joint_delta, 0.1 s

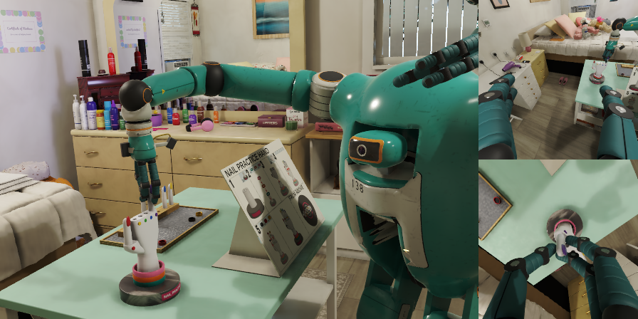R joints 89 78 -76 86 -80 88 127, 502 -378 230, -2 0 -100, 16 99 -1, 4, tips 0 -11 145, 12 19 148, -12 3 143. L joints 24 81 42 139 -79 68 -74, 355 230 509, 73 -57 -37, -65 -74 -15, 126, tips 0 75 145, 12 -74 147, -12 -74 147. Torso joints 476. Base. Camera 969 648 564, -57 -79 -23, -80 59 -5

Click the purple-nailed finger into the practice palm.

R530511514494514544496516t500491501i500502498m500514503 B500500500
